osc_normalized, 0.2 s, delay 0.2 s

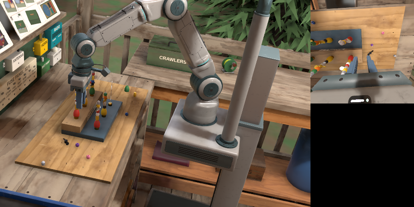R 475 330 169, -1 -1 -100, -13 99 -1, 27. Base. Camera -1 1448 865, 16 -86 -48, -96 -25 14

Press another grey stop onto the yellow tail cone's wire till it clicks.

[0.054, 0.243, -0.134, 0.003, 0.002, 0.019, 0.50, 0.000, 0.000, 0.000]
